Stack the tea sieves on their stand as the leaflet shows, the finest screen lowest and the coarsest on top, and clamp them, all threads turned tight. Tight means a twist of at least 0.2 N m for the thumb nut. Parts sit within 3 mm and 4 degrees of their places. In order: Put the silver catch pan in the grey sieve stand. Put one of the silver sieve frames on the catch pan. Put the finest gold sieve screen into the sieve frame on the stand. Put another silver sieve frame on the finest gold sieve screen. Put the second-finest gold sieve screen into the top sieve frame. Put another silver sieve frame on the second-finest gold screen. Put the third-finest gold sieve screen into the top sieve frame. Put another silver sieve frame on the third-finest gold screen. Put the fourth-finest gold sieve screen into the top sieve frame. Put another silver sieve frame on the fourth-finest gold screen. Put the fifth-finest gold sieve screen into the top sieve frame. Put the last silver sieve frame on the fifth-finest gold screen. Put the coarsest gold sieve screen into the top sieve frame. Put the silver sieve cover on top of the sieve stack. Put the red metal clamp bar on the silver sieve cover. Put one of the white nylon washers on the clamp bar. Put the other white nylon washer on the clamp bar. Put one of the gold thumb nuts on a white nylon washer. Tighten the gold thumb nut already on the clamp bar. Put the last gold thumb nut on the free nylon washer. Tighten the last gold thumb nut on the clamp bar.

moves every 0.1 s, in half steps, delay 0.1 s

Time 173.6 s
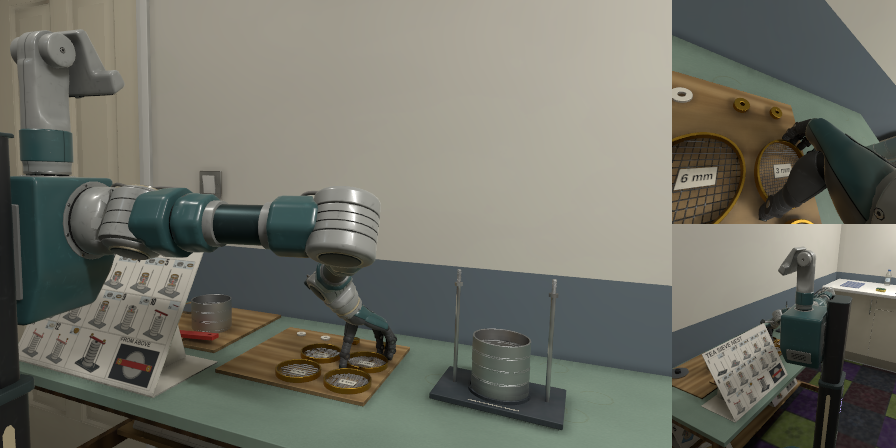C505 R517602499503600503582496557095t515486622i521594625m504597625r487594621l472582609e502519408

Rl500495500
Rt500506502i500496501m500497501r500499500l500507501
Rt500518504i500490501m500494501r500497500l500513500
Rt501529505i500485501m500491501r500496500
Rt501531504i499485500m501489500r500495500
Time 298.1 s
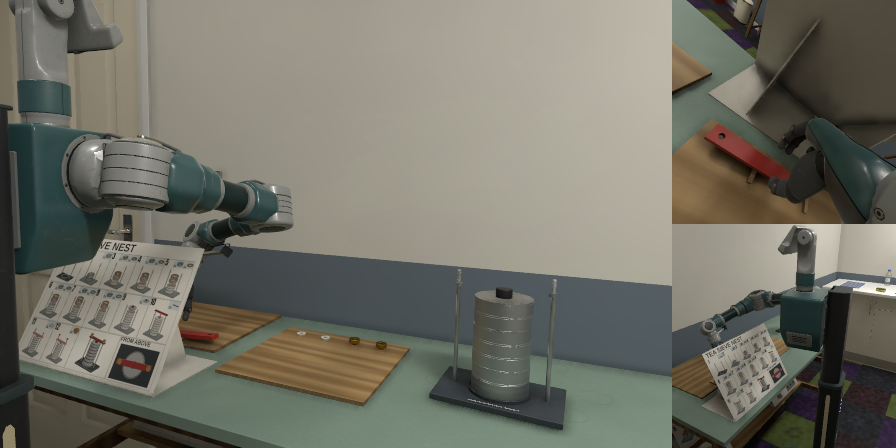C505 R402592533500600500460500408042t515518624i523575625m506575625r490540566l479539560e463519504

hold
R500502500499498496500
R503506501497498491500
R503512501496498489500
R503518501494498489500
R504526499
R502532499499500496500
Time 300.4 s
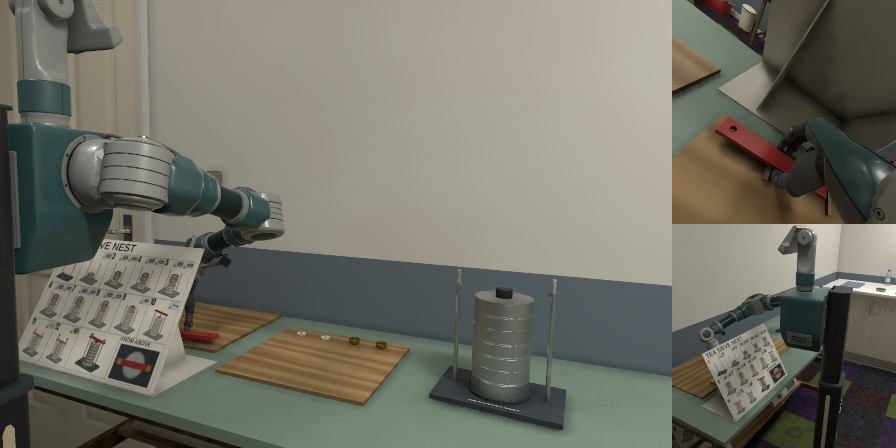C505 R404601533508600496461499408027t515528625i524572625m506566625r490540566l479539560e458524506

Rt503531487i498484496m499486494l501500497
Rt503531487i498484496m499484493r500500497
Ri499484496m499481492r500500497l501501497
Rt501529487r500500497
Rr500500497l500500498
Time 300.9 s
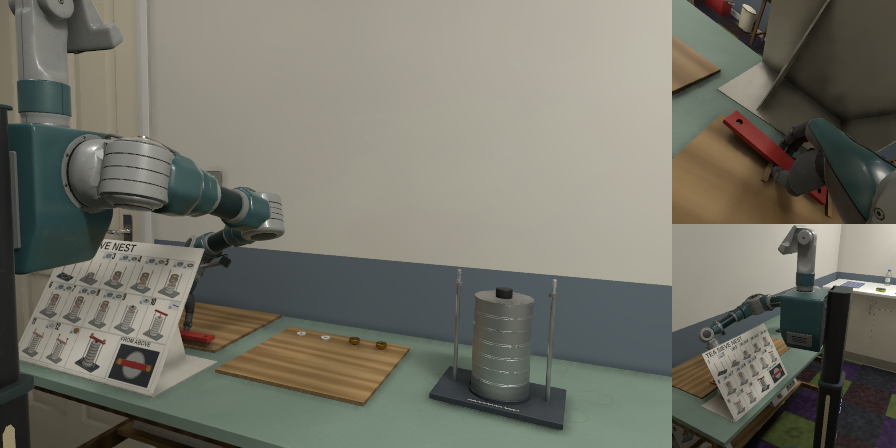C505 R404601533508600496461499408020t517533623i523569625m505567625r490540562l479539556e458524506

Rr500500497l500500498
R498500501
R498488501r500501498l500501498
R501472497e509478501
R514456493500508500500e529468492
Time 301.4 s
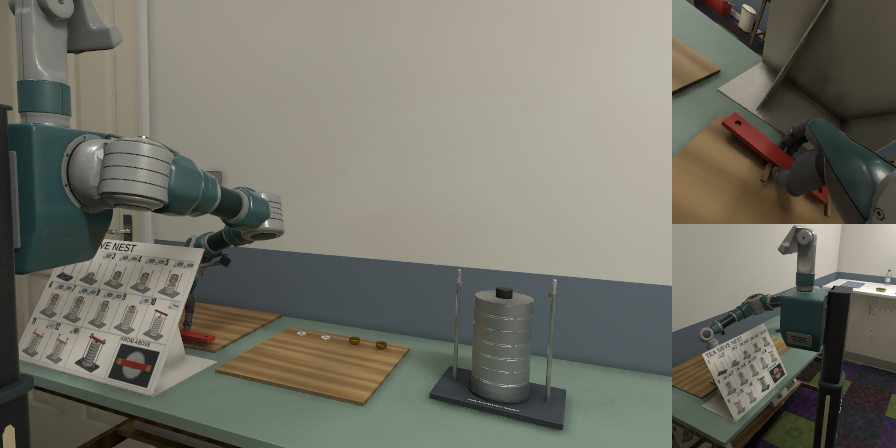C505 R404599533508600496461500408020t516532624i524568625m505566625r491540558l479540553e459522506

R528448488500518500500t501530487i498485495r499501499l500501499e550468479
R544452481500528500500e568470464
R557462476501534502500
R565472473501538502500r500501499
R566474475500538500500
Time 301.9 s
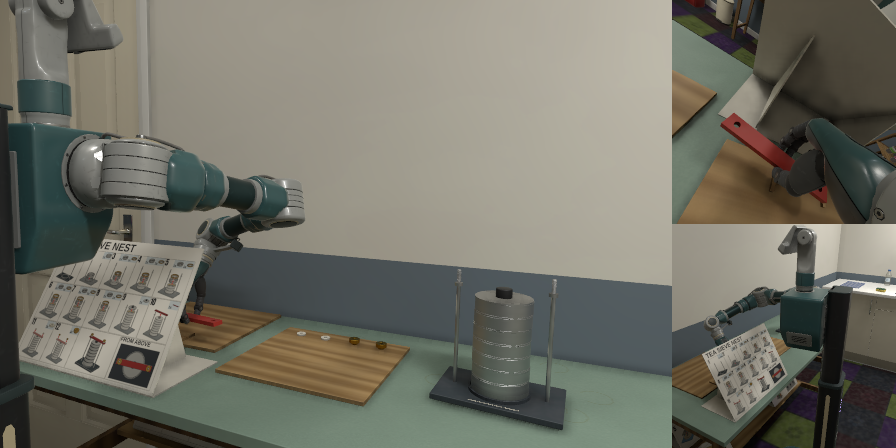C505 R413589530507600495445500417020t516532624i523568625m505566625r490541557l478541552e472516499

R563472474500538500500
R563472474501538502500e564478429
R565474473501538502500e561476424
R566474475500540500500e554482422
R564474476500540500500e549484420
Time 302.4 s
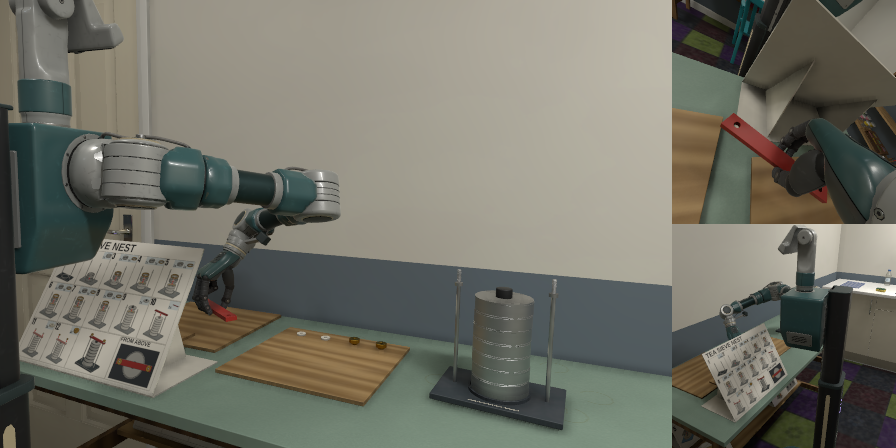C505 R432581522504600494417500444020t516532624i523568625m505566625r490542556l478541551e493510476

R563472474500538500500e542480420
R563472474500538500500t500530487r500501499
R565472473500538500500
R565474473500538500500
R565472473500538500500
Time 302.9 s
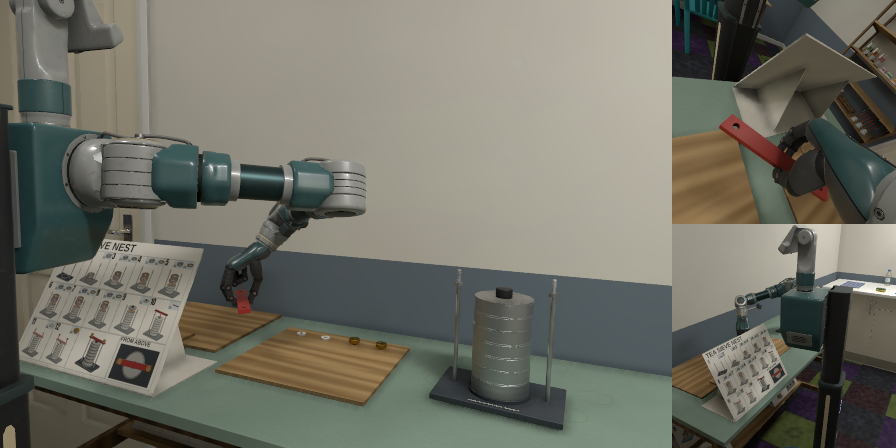C505 R448574517502600494404500473020t514532624i523567625m505566625r490543556l478541551e501507458

R563472474500538500500
R563472474502538499500
R563474474502538499500
R565474473500538500500
R563472474500538500500
